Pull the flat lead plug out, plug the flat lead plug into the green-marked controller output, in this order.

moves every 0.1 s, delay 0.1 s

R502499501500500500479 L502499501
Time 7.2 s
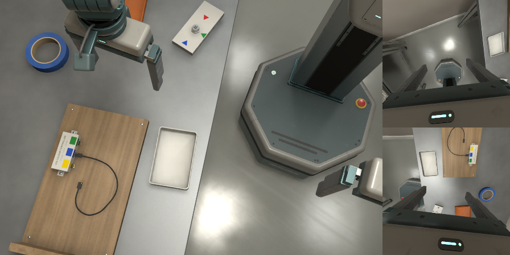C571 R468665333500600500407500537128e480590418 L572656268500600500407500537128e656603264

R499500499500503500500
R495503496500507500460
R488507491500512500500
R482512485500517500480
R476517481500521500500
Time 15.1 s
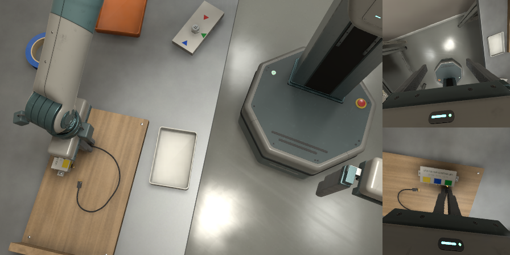C571 R435726312500600500521500598010e473612373 L572656268500600500407500537128e656603264

R498498502
R497498502
R496498502
R495498502
R494498502
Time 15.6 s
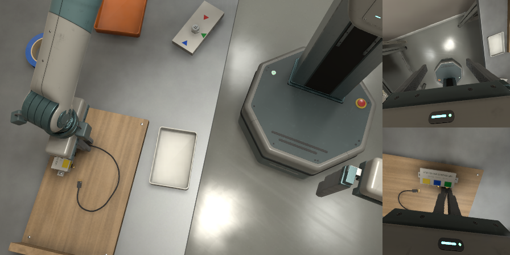C571 R434726312501600500521499598010e473613373 L572656268500600500407500537128e656603264

R493498502
R492498502
hold
hold
hold
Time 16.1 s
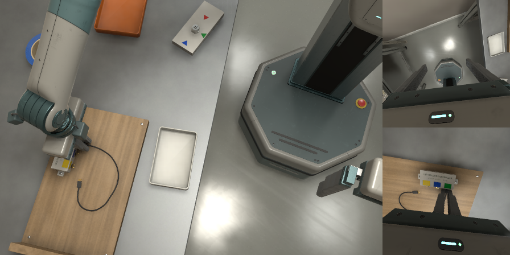C571 R433726312501600500521499598010e473614373 L572656268500600500407500537128e656603264

hold
R499498502e502499494
R502498501e503497494
R503498501e503497494
Re502499495
hold
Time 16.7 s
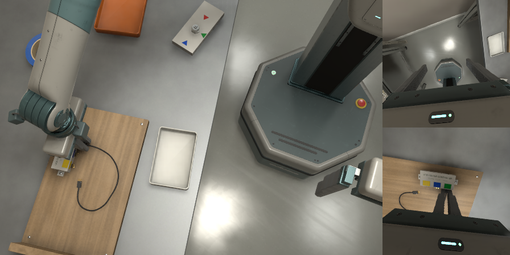C571 R433726312500600500521500598010e473612373 L571656268500600500407500537128e655603264

R501498502
hold
L502499501
L501499501
R501498501
hold
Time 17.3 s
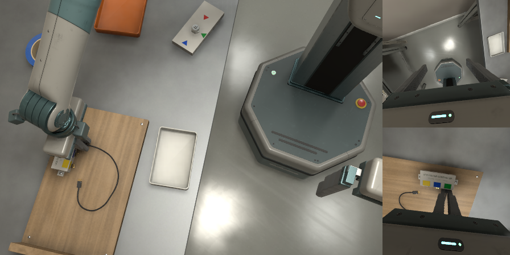C571 R433726312500600500521500598010e473612373 L572656268500600500407500537128e656603264

R502498501500500500510
hold
hold
hold
R501497500
R501494500
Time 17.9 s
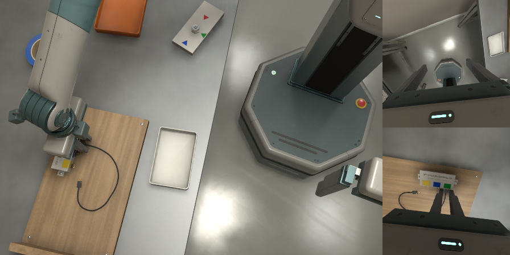C571 R433726312500600500521500598020e473612373 L572656268500600500407500537128e656603264

R501488501
R502477501
R502466501500500500531
R505455500
R508449499500500500540
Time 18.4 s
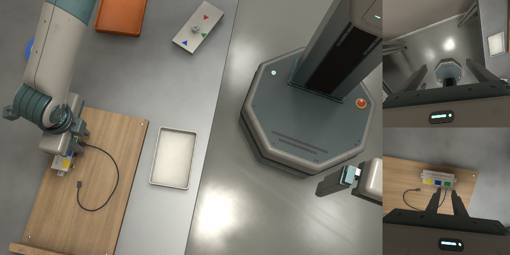C571 R433716312500600500521500598051e474607376 L572656268500600500407500537128e656603264

R512449498500500500539e510474505
R514454498500501500540
R512466499500501500538
R509478499e503493502
R505490500e499501500
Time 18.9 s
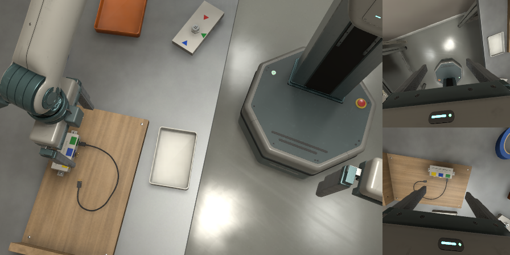C571 R437699311500600500522501598128e478597379 L572656268500600500407500537128e656603264

hold
R502498501
R502498501
hold
hold
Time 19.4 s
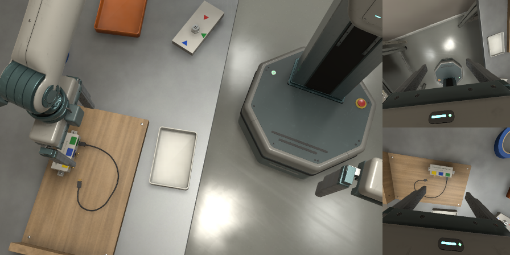C571 R438698311500600500522500598128e477597380 L572656268500600500407500537128e656603264

hold
hold
hold
R502499500
hold
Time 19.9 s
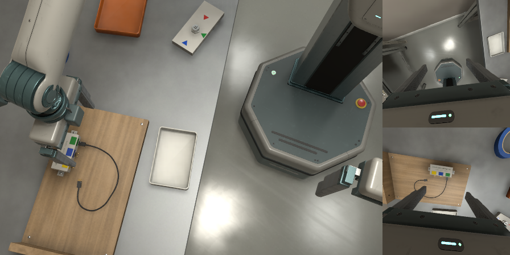C571 R438698311500600500522500598128e477597380 L572656268500600500407500537128e656603264

hold
hold
hold
hold
hold
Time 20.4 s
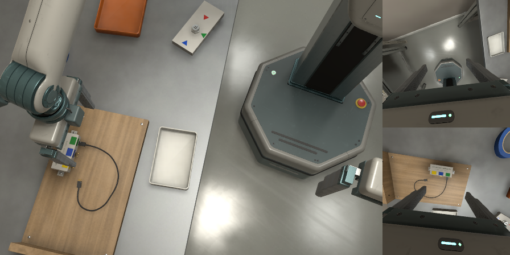C571 R438698311500600500522500598128e477597380 L572656268500600500407500537128e656603264

done
